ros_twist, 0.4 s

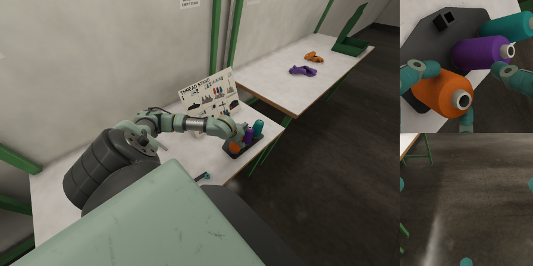R 461 -472 491, 94 -3 -34, -20 -86 -47, 142, tips 0 -82 147, 71 41 147, -71 41 147. L 533 290 122, 65 1 -76, 76 -1 65, 65, tips 0 39 146, 35 -20 146, -36 -21 147. Base. Head 50 50. Camera 73 58 711, 41 49 -77, 77 -64 0

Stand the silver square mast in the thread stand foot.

right_twist: {linear: {x: 0.000, y: 0.000, z: 0.000}, angular: {x: 0.00, y: 0.00, z: 0.00}}
right_gripper: {position: 0.142}
right_thumb: {thumb_x: 0.000, thumb_y: 0.000, thumb_z: 0.000}
right_index: {index_x: 0.000, index_y: 0.000, index_z: 0.000}
right_middle: {middle_x: 0.000, middle_y: 0.000, middle_z: 0.000}
left_twist: {linear: {x: -0.001, y: -0.002, z: 0.027}, angular: {x: 0.00, y: 0.00, z: 0.00}}
left_gripper: {position: 0.064}
left_thumb: {thumb_x: 0.000, thumb_y: 0.003, thumb_z: 0.001}
left_index: {index_x: 0.000, index_y: 0.000, index_z: 0.000}
left_middle: {middle_x: 0.000, middle_y: 0.000, middle_z: 0.000}
cmd_vel: {linear: {x: 0.000, y: 0.000}, angular: {z: 0.000}}
head: {pan: 0.00, tilt: 0.00}
